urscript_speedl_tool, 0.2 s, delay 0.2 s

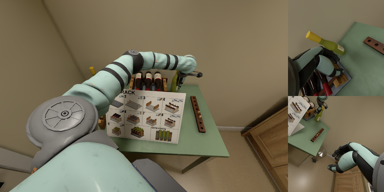R 417 287 2, 0 100 0, 33 0 94, 26, tips 12 20 105, 20 59 105, 6 59 105. L 224 475 533, -7 98 -21, -10 -21 -97, 25, tips 13 -21 105, 19 -58 105, 5 -58 105. Base. Head 42 46. Camera 639, -1 73 68, 100 2 0

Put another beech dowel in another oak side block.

speedl(in_tool([-0.001, -0.001, 0.000, 0.00, 0.00, 0.00]), a=5) # right
rq_move(172) # right
set_thumb([0.000, 0.000, 0.000]) # right
set_index([0.000, 0.000, 0.000]) # right
set_middle([0.000, 0.000, 0.000]) # right
speedl(in_tool([0.174, 0.140, 0.046, 0.04, -0.06, -0.16]), a=5) # left
rq_move(177) # left
set_thumb([0.000, 0.000, 0.000]) # left
set_index([0.000, 0.000, 0.000]) # left
set_middle([0.000, 0.000, 0.000]) # left
set_base([0.000, 0.000, 0.00])
set_head([0.00, 0.00])
